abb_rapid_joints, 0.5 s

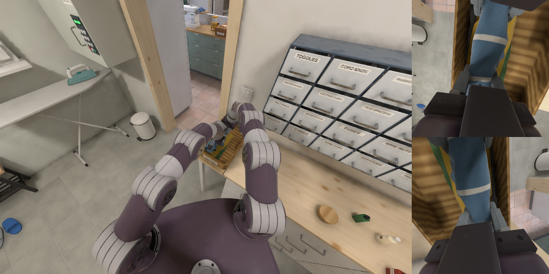R joints 14 60 24 41 17 52 -157, 615 -274 101, 13 21 -97, 73 65 24, 43. L joints -42 64 13 51 -19 38 6, 535 -180 101, 33 -2 -95, -73 -65 -23, 46. Torso joints 810. Base. Head -11 52. Camera 18 -17 830, 61 -12 -78, -20 -98 0
T_ROB_R: MoveAbsJ [14.0,59.7,24.0,41.3,17.4,51.9,-156.7], vmax, fine, tool0;
T_ROB_R: g_MoveTo 43.5;
T_ROB_L: MoveAbsJ [-42.2,64.2,13.3,50.6,-19.1,38.1,6.0], vmax, fine, tool0;
T_ROB_L: g_MoveTo 45.6;
Set_torso [810.3];
Set_base [0.0,0.0,0.0];
Set_head [-11.4,51.5];

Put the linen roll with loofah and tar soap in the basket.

T_ROB_R: MoveAbsJ [16.8,60.0,27.1,43.4,14.7,48.4,-158.7], vmax, fine, tool0;
T_ROB_R: g_MoveTo 40.4;
T_ROB_L: MoveAbsJ [-45.2,68.8,13.3,48.2,-15.3,36.1,7.0], vmax, fine, tool0;
T_ROB_L: g_MoveTo 42.5;
